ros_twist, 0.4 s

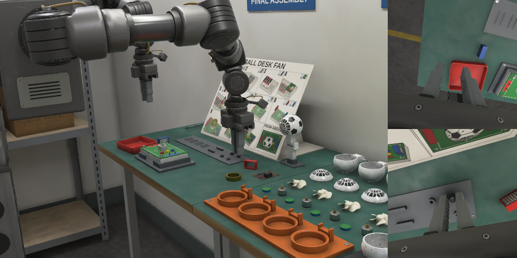R 580 -75 27, 0 0 -100, 14 -99 0, 13. L 410 280 152, 0 0 -100, 15 -99 0, 29. Base. Camera -32 -1339 469, 34 91 -25, 93 -37 -6

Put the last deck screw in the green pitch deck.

right_twist: {linear: {x: 0.001, y: 0.000, z: 0.010}, angular: {x: 0.00, y: 0.00, z: 0.00}}
right_gripper: {position: 0.000}
left_twist: {linear: {x: 0.000, y: 0.000, z: 0.000}, angular: {x: 0.00, y: 0.00, z: 0.00}}
left_gripper: {position: 0.029}
cmd_vel: {linear: {x: 0.000, y: 0.000}, angular: {z: 0.000}}
